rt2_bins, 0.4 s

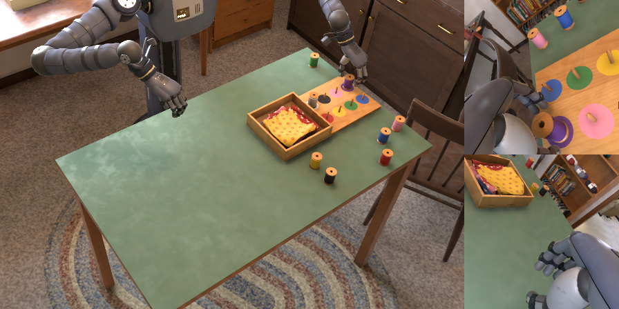R 472 -274 173, 7 5 -100, 81 57 9, 29, tips 15 25 124, 21 69 125, 4 69 125, -13 70 121, -27 72 110. L 583 415 62, 0 0 -100, -97 -24 0, 52, tips 15 -13 124, 24 -80 126, 6 -80 125, -10 -40 65, -21 -39 58. Base. Camera 1520 -838 1310, -52 40 -75, 57 82 4

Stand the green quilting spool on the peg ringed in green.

0 128 128 128 128 128 128 177 128 128 128 128 128 128 128 128 128 128 128 128 128 128 128 128 128 144 128 128 128 118 128 128 128 128 128 128 128 128 128 128 128 128 128 128 128 128 128 128
